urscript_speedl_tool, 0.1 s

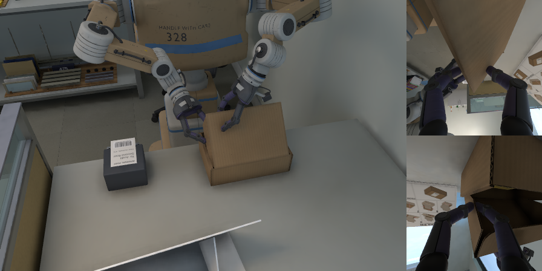R -8 729 785, 49 45 -75, 84 0 55, 0, tips 0 -7 144, 0 5 146. L 43 664 794, -52 84 -14, 19 -4 -98, 47, tips 0 31 146, 0 -33 146. Base. Camera 832, -1 67 74, 100 2 0

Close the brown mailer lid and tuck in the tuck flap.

speedl(in_tool([0.000, 0.000, 0.000, 0.00, 0.00, 0.00]), a=5) # right
rq_move(255) # right
set_thumb([0.000, 0.000, 0.000]) # right
set_index([0.000, 0.000, 0.000]) # right
speedl(in_tool([0.000, 0.000, 0.000, 0.00, 0.00, 0.00]), a=5) # left
rq_move(194) # left
set_thumb([0.000, -0.018, -0.002]) # left
set_index([0.000, 0.011, -0.002]) # left
set_base([0.000, 0.000, 0.00])
